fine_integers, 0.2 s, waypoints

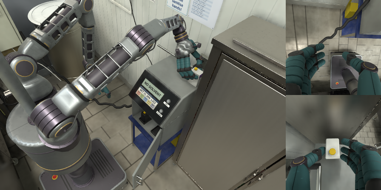R 909 -257 1211, 4 -65 -76, -100 -6 0, 58, tips 0 -44 231, 37 42 234, 0 42 234, -37 42 234. L 498 293 803, 20 -10 -97, 2 -99 11, 71, tips 0 51 232, 37 -48 235, 0 -48 235, -37 -48 235. Camera 29 -739 2083, 43 48 -77, 77 -64 3
90873,-25729,121142,18698,-17686,6937,5780,0,-4368,23107,3685,4242,23449,0,4243,23449,-3685,4243,23449,49775,29267,80338,30192,517,2992,7057,0,5085,23175,3685,-4786,23498,0,-4801,23466,-3685,-4765,23476

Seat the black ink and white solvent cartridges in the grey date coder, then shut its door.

90772,-25689,120969,18741,-17697,6920,5885,0,-4568,23207,3685,4342,23449,0,4342,23449,-3685,4343,23449,49759,29276,80333,30191,516,2990,7133,0,5099,23172,3685,-4857,23488,0,-4848,23457,-3685,-4835,23466
